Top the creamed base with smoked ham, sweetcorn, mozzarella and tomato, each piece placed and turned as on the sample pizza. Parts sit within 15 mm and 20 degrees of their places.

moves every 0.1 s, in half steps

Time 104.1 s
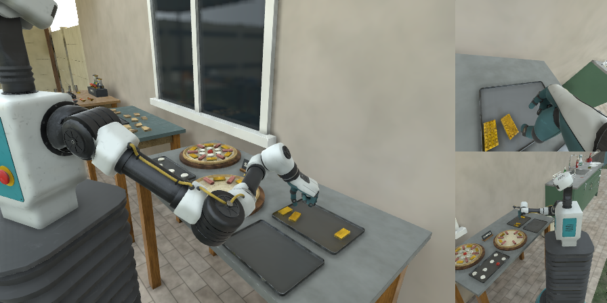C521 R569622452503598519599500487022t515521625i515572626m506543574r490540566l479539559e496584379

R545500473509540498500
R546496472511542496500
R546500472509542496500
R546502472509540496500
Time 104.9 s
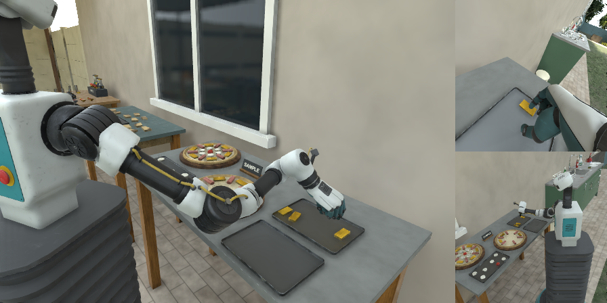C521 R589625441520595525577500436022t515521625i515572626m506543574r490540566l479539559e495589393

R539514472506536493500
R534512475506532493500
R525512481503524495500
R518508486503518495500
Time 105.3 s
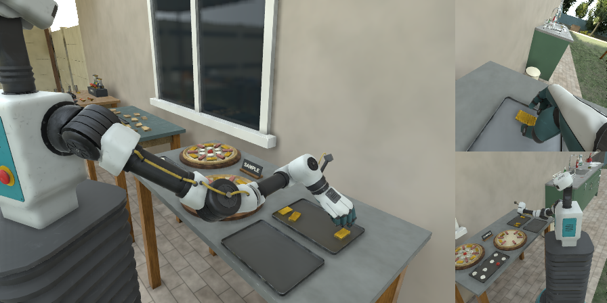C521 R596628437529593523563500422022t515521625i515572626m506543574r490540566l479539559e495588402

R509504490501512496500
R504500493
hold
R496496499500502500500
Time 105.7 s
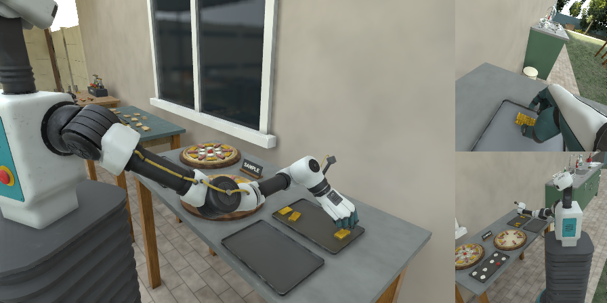C521 R597629436531592523560500420022t515521625i515572626m506543574r490540566l479539559e495587405

R496496499
hold
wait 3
R495494497
R495494495
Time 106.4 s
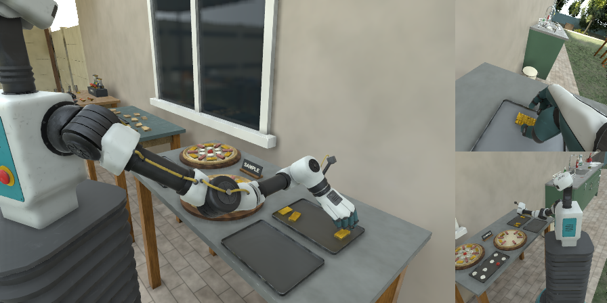C521 R597629436531593522559500419022t515521625i515572626m506543574r490540566l479539559e495587406

hold
hold
hold
R496518501
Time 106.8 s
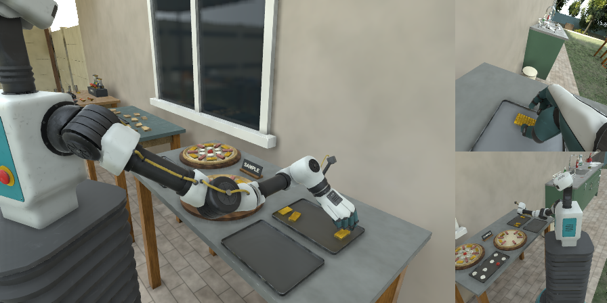C521 R597629435531592522559500419022t515521625i515572626m506543574r490540566l479539559e495587405

R493540503t500507500i499494500
R493546503
R494532501t500506500i500493500
R496514499t500506500i501492500
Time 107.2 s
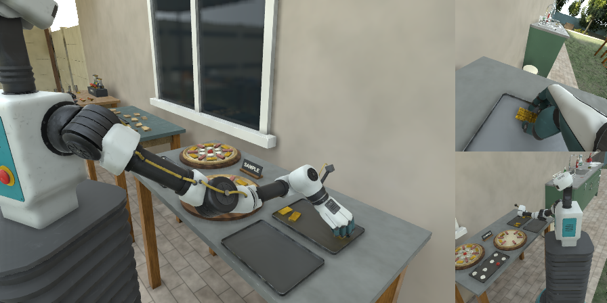C521 R597637436531592522559500419012t515528625i515567626m506543574r490540566l479539559e494589408

Rt500501499i500497499
Rt501505498i501494498m500500499r500500499
Rm500500497r500500497l500500498
Rt500505499
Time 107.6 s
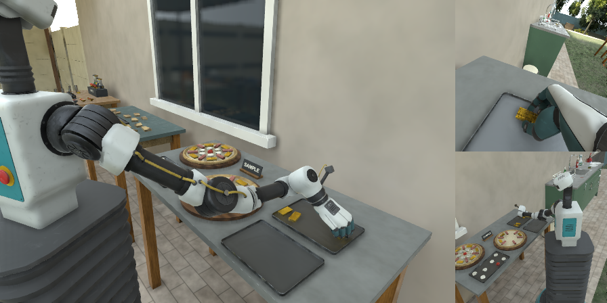C521 R597638436531592522559500419011t515528624i515565626m506543572r490540564l479539558e494589409

R496490499m500500497r500500497l500500497
R496476499
R494456501500498498500
R484436507500496498500m500500498r500501498l500501499
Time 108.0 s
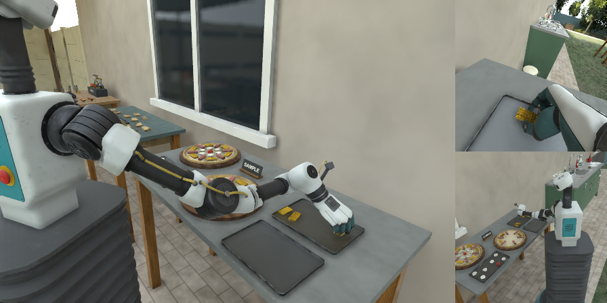C521 R596633436531592523560500420011t515528624i515565626m506544570r490540562l479539556e494589407

R465430519500492500500
R442438536500488500500
R421456549500484500500
R408472561500482500500
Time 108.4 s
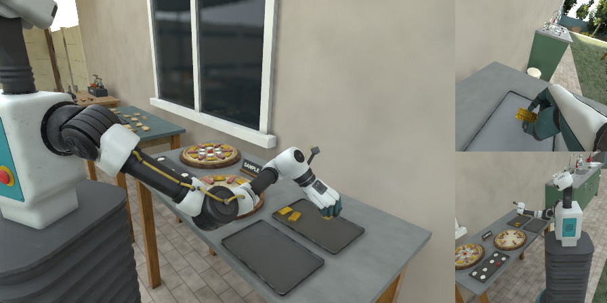C521 R585622444530592525566499425011t515528624i515565626m506544568r490541561l478540555e494591398

R401486565500480502500
R398494569500478502500
R398498569500478500500
R398498569502478500500
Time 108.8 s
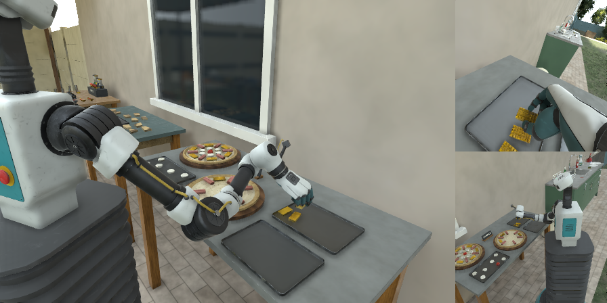C521 R567621456526592528575499434011t515528624i515565626m506544568r490541561l478540555e487598397

R398498567502478500500
R398496569500478502500
R398498569500478502500
R400496569500478500500
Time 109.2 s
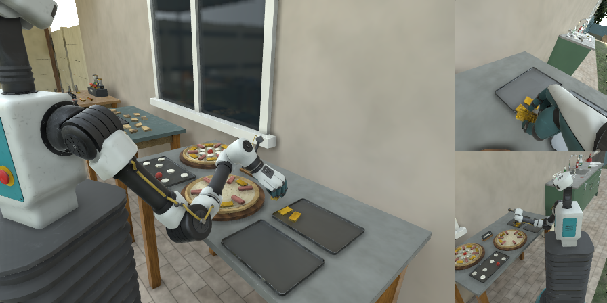C521 R545622471520592532585500447011t515528624i515565626m506544568r490541561l478540555e476607404

R400500567500478500500
R400502567500478500500
R407510563500480500500
R422524552500484500500
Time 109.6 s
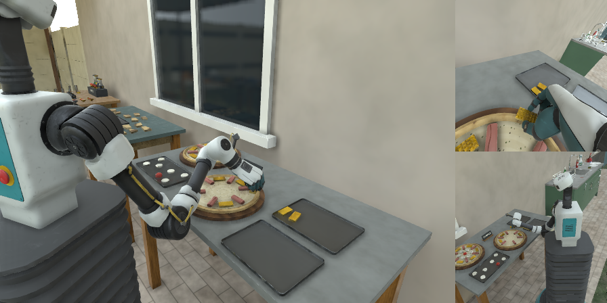C521 R527623484516593534591499460011t515528624i515565626m506544568r490541561l478540555e460614415

R445536534502488500500
R471542518
R491536504
R496524501
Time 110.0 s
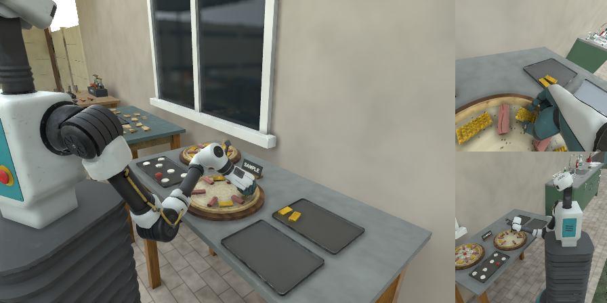C521 R522630488514592536593500463011t515528624i515565626m506544568r490541561l478540555e452617416

R496512499
hold
Rt502505499
hold
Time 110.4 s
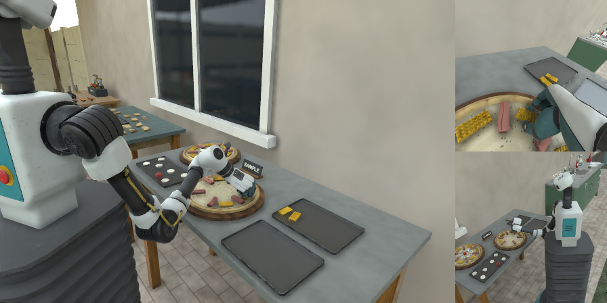C521 R521632488514592536593500463011t516528624i515565626m506544568r490541561l478540555e451617416

hold
hold
hold
R500496500
hold
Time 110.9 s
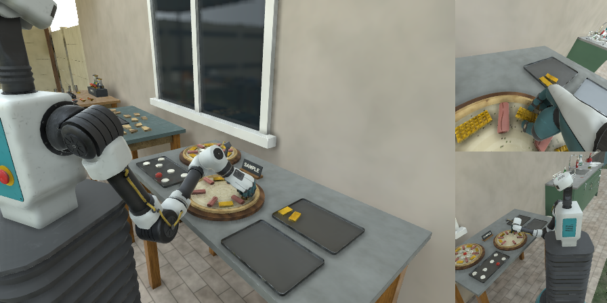C521 R521632488514592536593500463011t516528624i515565625m506544568r490541561l478540555e451617416

hold
Rt499505499i500496499
hold
hold
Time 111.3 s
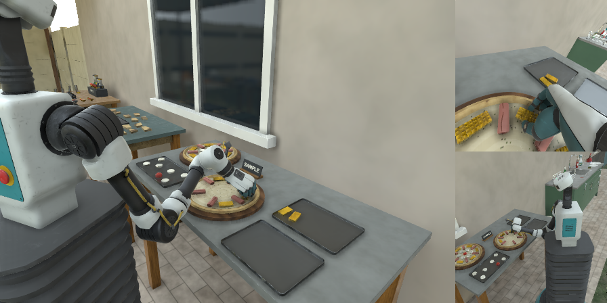C521 R522632488514592536593500463011t516528624i515565625m506544568r490541561l478540555e452617416

R498498500t500502500i500498500
Rt501500500i501500500
Rt501498500i500502500
R498492500t501496500i500504500
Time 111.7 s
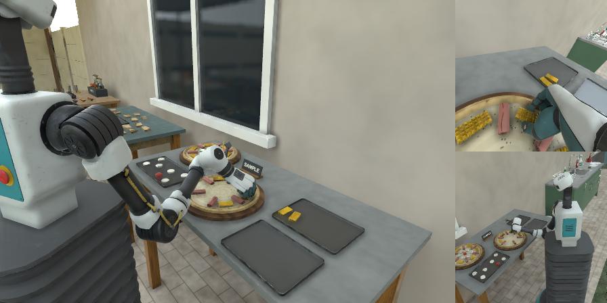C521 R522632488514592536593500463013t516527625i516566626m506544568r490541561l478540555e452617416

R499476498t500494500i500506500m500500502r500500501l500500501
R503458495498500500500r500500502l500500502
R521450480498504501500t499498500m500500502r500499503
R543452463496510501500t499498500i499502500m500500504r500499503l500500502
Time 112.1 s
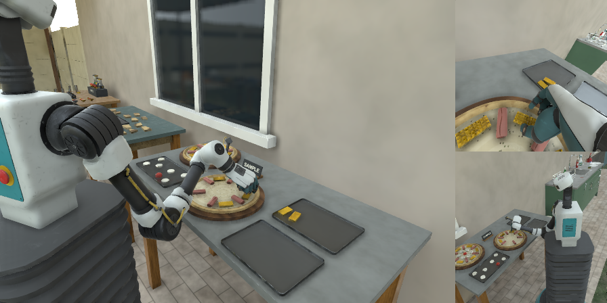C521 R523627487514593535593500463021t516522625i516572626m506543570r490541563l478540557e455616417

R566462445493516503500r500500502
R576476438493518503500r500500502l500500501
R581488435493518504500m500500501l500500501
R581494435493518503500l501499502
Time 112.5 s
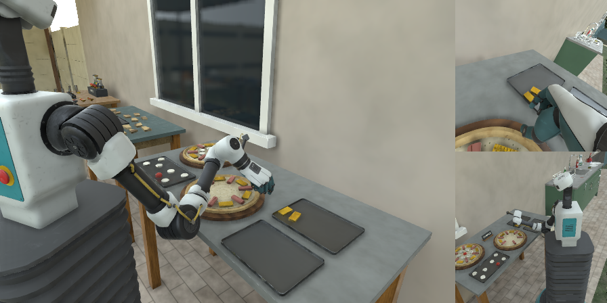C521 R538622475516594529588500452023t515520625i515574626m506543573r490540565l478540558e470610410

R578500436493518503500
R576508436493518503500
R566514444493516504500
R558520452495514503500
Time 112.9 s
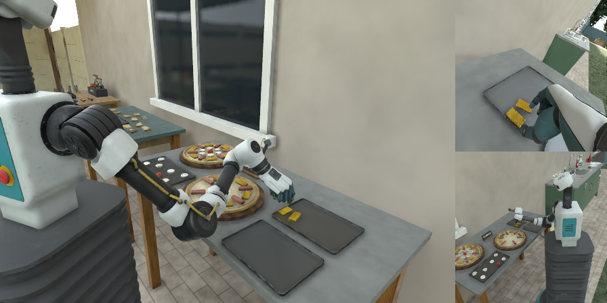C521 R553624462516596523582500442023t515520625i515574626m506543574r490540566l479539560e481604402

R543520465498510501500
R531518472498508501500
R516510483
R508506492498502500500
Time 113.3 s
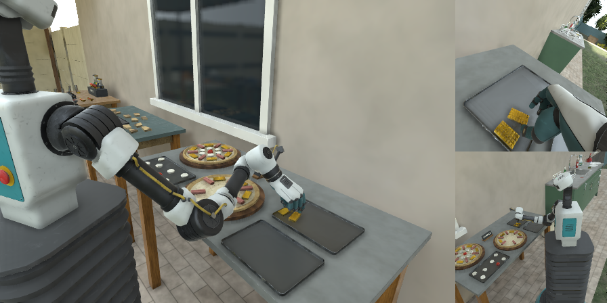C521 R561628456516597521578501438023t515520625i515574626m506543574r490540566l479539560e484601400

hold
R498498500
hold
R498496500
hold
R498508500
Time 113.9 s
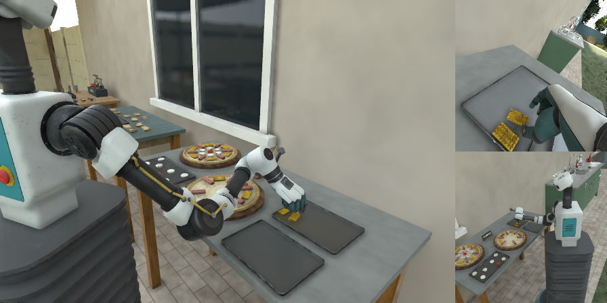C521 R561629456516597520578500438023t515520625i515574626m506543574r490540566l479539560e484601400

R498532500500502500500
R496546499t500506500i500493500
R496540499
R498522500t500506500i500493500
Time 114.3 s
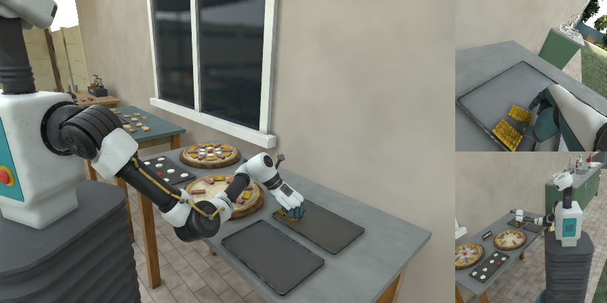C521 R561636456516597520578500437017t515525625i515569626m506543574r490540566l479539560e482603401

R498510500t500505500i501493500
Rt500505500i501493500
Rt500502499i500496499
Rt500505499i500494498m500500499r500500499l500500499
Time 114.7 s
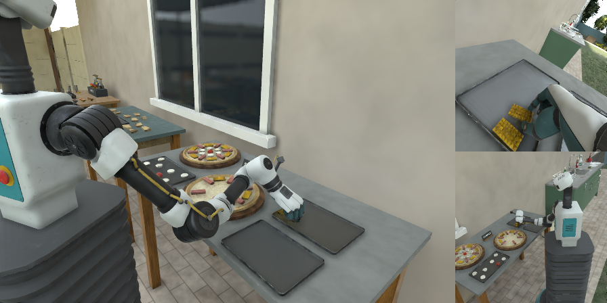C521 R561637456516597520578500437012t515527625i515564626m506543574r490540566l479539560e481604401

R498496500m500500497r500500497l500500497
R498484500t500507499i501494499
R496466499500498500500m500500497r500500497l500500497
R483442502500492500500
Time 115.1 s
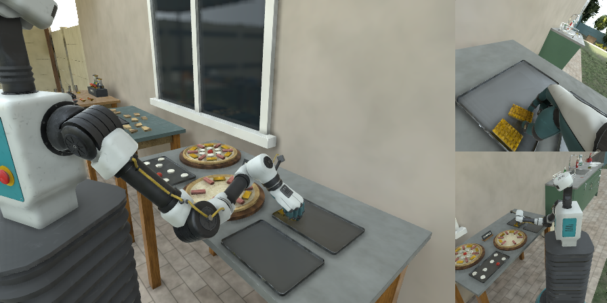C521 R561635456516597520578500437011t515527625i515564626m506543571r491540563l479539557e482603400

R466428506500486500500
R441434515500474500500m500500498r499501499l500501499
R422448519500464500500
R411470522500458500500
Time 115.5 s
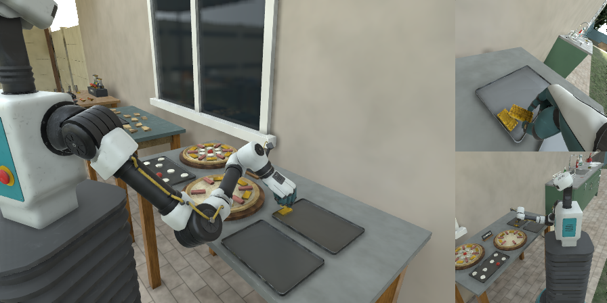C521 R551624459513597522587500450011t515528625i515564626m507544569r490541561l478540555e483602394

R411482522500456500500
R408492524500456500500
R408496524500456500500
R410498524500458500500
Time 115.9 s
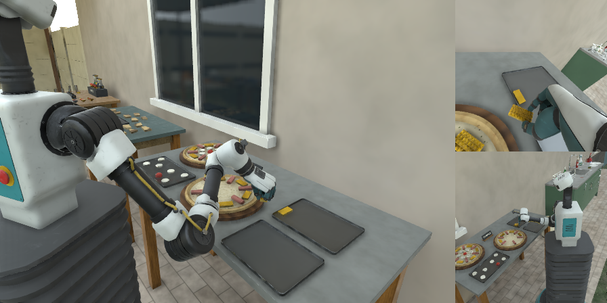C521 R533621463506597525598499478011t515528625i515564626m507544568r490541561l478540555e478606387

R410498524500458502500
R408498526500456502500
R408498526500456500500
R410498524500458500500
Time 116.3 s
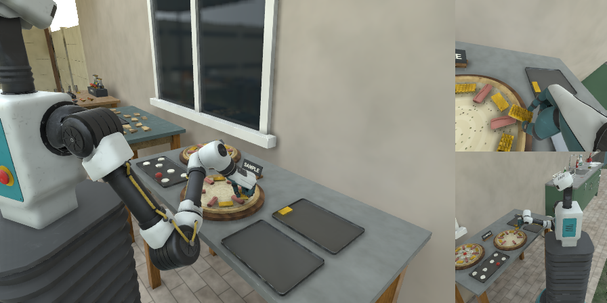C521 R515622468499597525600499507011t515528625i515564626m507544568r490541561l478540555e468612386

R410498524502458500500
R410498526501458502500
R410498526500456502500
R410500526500456500500
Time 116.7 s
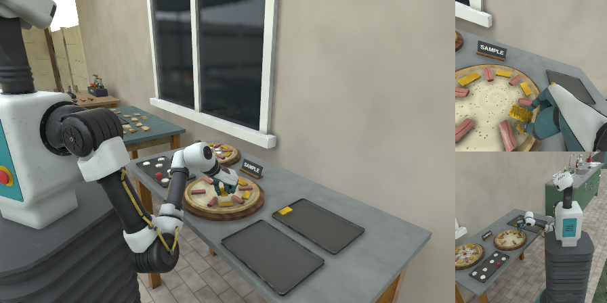C521 R498622473491597524594500535011t515528625i515564626m507544568r490541561l478540555e454619389

R412506527500458500500
R419518522500462500500
R434528520500468500500
R457540510500480500500
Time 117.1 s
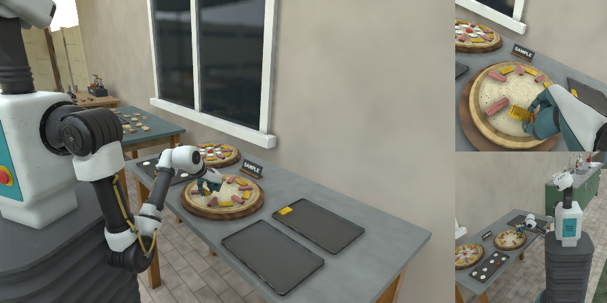C521 R482625477485597521581499558011t515528625i515564626m507544568r490541561l478540555e437623394

R478542505500490502500
R494532501
R498520501
hold
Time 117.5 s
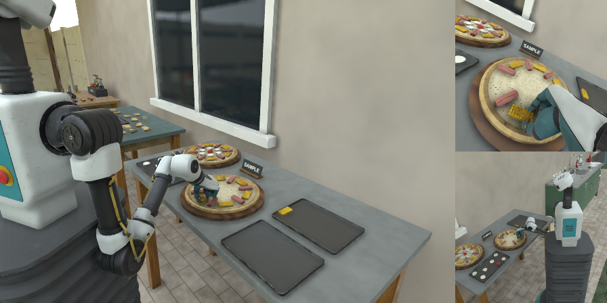C521 R479632478484597520578500562011t515528625i515564626m507544568r490541561l478540555e433623392

R498500501
hold
hold
hold
hold
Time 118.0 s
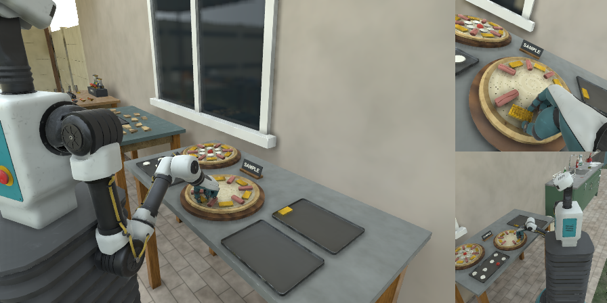C521 R479632478484597520578500562011t515528625i515564626m507544568r490541561l478540555e433623392

R500500502
hold
hold
R498498501
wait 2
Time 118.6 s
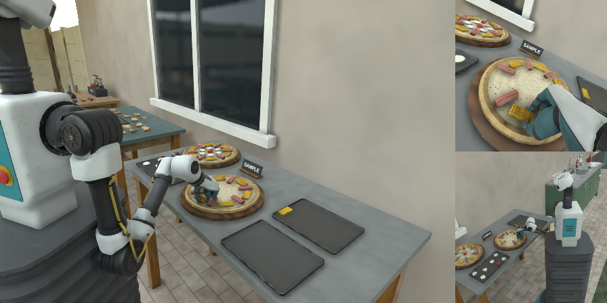C521 R480632478484597520578500562011t515527625i515564626m507544568r490541561l478540555e433623392

Rt501503499i500497499
R498500501t499500500i500499500
R498498501t500498500i500502500
R498494501t500496500i500505500
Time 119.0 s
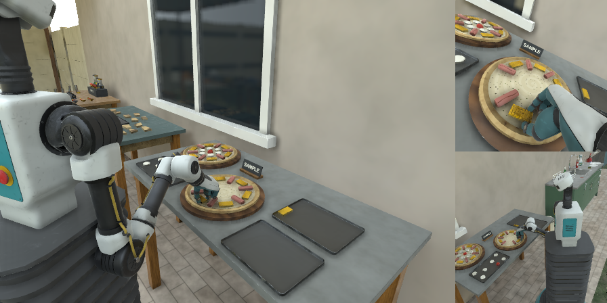C521 R479632478484597520578500562014t515526625i515565626m507544568r490541561l478540555e433623392

R500476500t500492499i500510499m500500502r500500501l500500501
R504458501500496498500i500508499r500500502l500499502
R521452499497486495500t500498500i500504500m500501503l501499503
R540458497493476494500t500502500i500499500m500500504r500500502l501499503
